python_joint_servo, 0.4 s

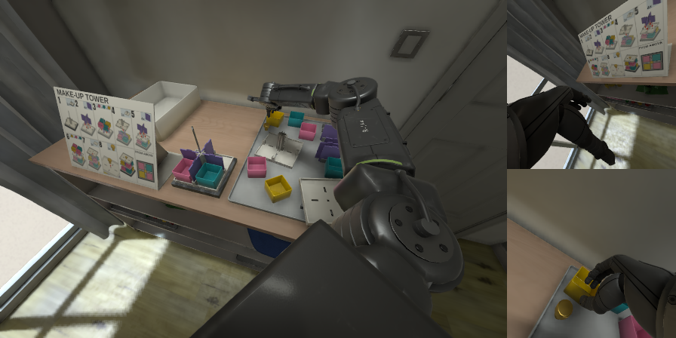R joints 97 56 -119 64 51 -54 94, 638 -557 96, 21 -12 -97, 46 -86 21, 20, tips 13 23 104, 20 55 105, 5 56 105, -8 34 55, -18 33 50. L joints -24 127 29 119 88 -50 57, 504 263 248, 0 0 -100, -100 0 0, 81, tips 13 10 103, 18 -89 104, 3 -90 105, -11 -90 102, -24 -88 86. Torso joints 700. Base. Head -38 49. Camera 115 -49 527, 52 -40 -76, -61 -79 0
right.servo_j([1.700, 0.981, -2.071, 1.118, 0.889, -0.950, 1.639])
right.gripper.move(0.020)
right.move_thumb(0.013, 0.023, 0.104)
right.move_index(0.020, 0.055, 0.105)
right.move_middle(0.005, 0.056, 0.105)
right.move_ring(-0.008, 0.034, 0.055)
right.move_little(-0.018, 0.033, 0.050)
left.servo_j([-0.424, 2.216, 0.512, 2.069, 1.541, -0.870, 0.994])
left.gripper.move(0.081)
left.move_thumb(0.013, 0.010, 0.103)
left.move_index(0.018, -0.089, 0.104)
left.move_middle(0.003, -0.090, 0.105)
left.move_ring(-0.011, -0.090, 0.102)
left.move_little(-0.024, -0.088, 0.086)
torso.move(0.700)
base.move(0.000, 0.000, 0.000)
head.move(-0.662, 0.854)

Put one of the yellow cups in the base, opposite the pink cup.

right.servo_j([1.630, 0.907, -2.102, 0.922, 0.920, -0.916, 1.711])
right.move_index(0.020, 0.056, 0.105)
right.move_middle(0.006, 0.056, 0.106)
right.move_little(-0.017, 0.033, 0.050)
head.move(-0.660, 0.853)
